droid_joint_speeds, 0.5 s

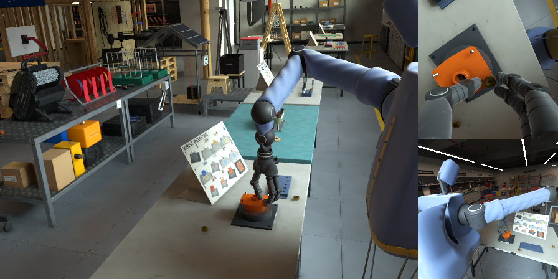R joints 104 50 -119 133 -70 -6 23, 542 -258 110, 0 1 -100, -84 55 0, 26, tips 0 -25 176, 15 24 178, -15 24 178. Torso joints 772. Base. Camera 282 1134 871, 31 -89 -33, -95 -31 -5

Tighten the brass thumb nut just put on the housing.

[0.03, -0.02, -0.03, 0.00, 0.03, 0.01, -1.68, 0.83, 0.000, 0.000, 0.000, 0.000, 0.000, 0.000, 0.000, 0.000, 0.000, 0.001, 0.000, 0.000, 0.000]
